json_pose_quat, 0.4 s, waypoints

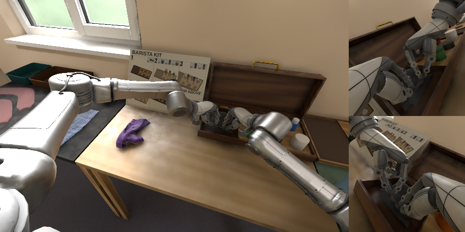R 689 -54 41, 23 27 -94, 83 44 33, 0, tips 17 42 135, 27 52 135, 6 54 136, -11 46 60. L 688 11 43, 17 -33 -93, -76 56 -34, 0, tips 18 -45 133, 26 -62 135, 6 -59 134, -11 -47 60. Base. Head 17 41. Camera 137 25 548, 71 22 -66, 29 -96 0
{"right": {"position": [0.689, -0.054, 0.041], "rotation": [0.029, 0.498, 0.849, 0.177], "gripper": 0.000, "thumb": [0.017, 0.042, 0.135], "index": [0.027, 0.052, 0.135], "middle": [0.006, 0.054, 0.136], "ring": [-0.011, 0.046, 0.060]}, "left": {"position": [0.688, 0.011, 0.043], "rotation": [0.006, -0.431, 0.882, -0.191], "gripper": 0.000, "thumb": [0.018, -0.045, 0.133], "index": [0.026, -0.062, 0.135], "middle": [0.006, -0.059, 0.134], "ring": [-0.011, -0.047, 0.060]}, "base": [0.000, 0.000, 0.000], "head": [0.299, 0.722]}

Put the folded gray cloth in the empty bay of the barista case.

{"right": {"position": [0.683, -0.054, 0.032], "thumb": [0.020, 0.067, 0.124], "index": [0.022, 0.041, 0.130], "middle": [0.005, 0.040, 0.129]}, "left": {"position": [0.681, 0.010, 0.034], "thumb": [0.020, -0.064, 0.125], "index": [0.024, -0.050, 0.131], "middle": [0.006, -0.050, 0.130]}}
